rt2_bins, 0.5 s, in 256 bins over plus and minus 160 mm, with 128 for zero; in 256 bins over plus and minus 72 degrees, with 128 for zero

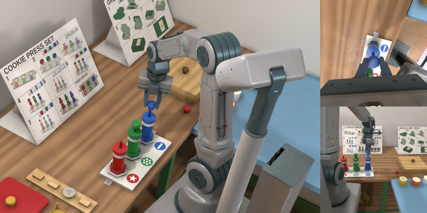R 395 -151 184, 0 0 -100, -88 -47 0, 30. Base. Camera -344 1019 1367, 39 -65 -65, -78 -61 13

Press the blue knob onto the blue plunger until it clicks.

0 128 129 119 128 128 128 215 128 128 128
